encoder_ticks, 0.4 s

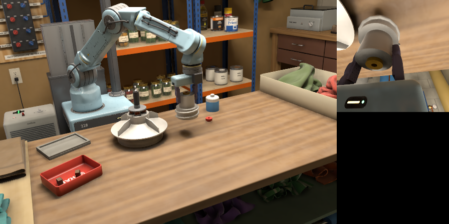R joints -22 46 13 67 -33 81 12, 614 300 143, 0 0 -100, 0 100 0, 57. Torso joints 450. Base. Camera 1591 -224 521, -86 37 -37, 42 91 -6
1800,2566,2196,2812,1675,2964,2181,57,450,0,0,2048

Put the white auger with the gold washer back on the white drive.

1819,2495,2190,2799,1656,3068,2110,46,450,0,0,2048
